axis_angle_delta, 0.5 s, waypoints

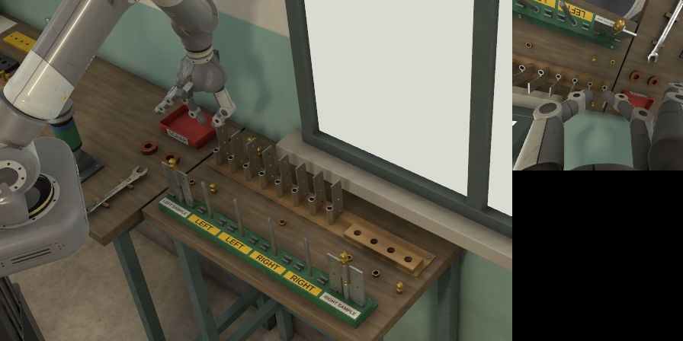R 466 318 199, -6 5 -100, -70 71 7, 15, tips 0 -21 175, 30 120 161, 0 18 178, -30 123 158. Camera 301 -1243 1365, 12 75 -65, 95 -28 -14

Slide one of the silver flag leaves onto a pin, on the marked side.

position: 2.8 6.9 -4.9; rotation: 0.00 -0.04 -1.00 13.0; gripper: 1.6; thumb: 0.0 0.0 0.0; index: 0.0 0.5 -0.4; middle: 0.0 0.0 0.0; ring: 0.0 0.1 -0.1
